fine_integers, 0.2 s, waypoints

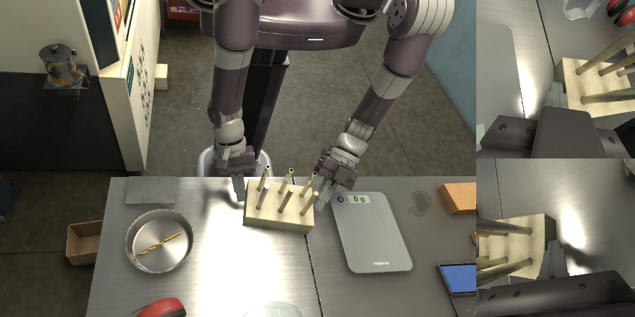R 461 -114 47, 49 23 -84, -2 -96 -28, 0. L 494 84 45, 63 -42 -65, -38 -90 21, 0. Camera 829 -239 730, -57 15 -81, 8 99 13
46100,-11445,4725,-27820,1296,-7178,0,49364,8371,4493,25425,-3926,10676,0

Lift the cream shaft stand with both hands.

46196,-10894,4770,-27806,1301,-7190,0,49264,7790,4544,25415,-3923,10681,0
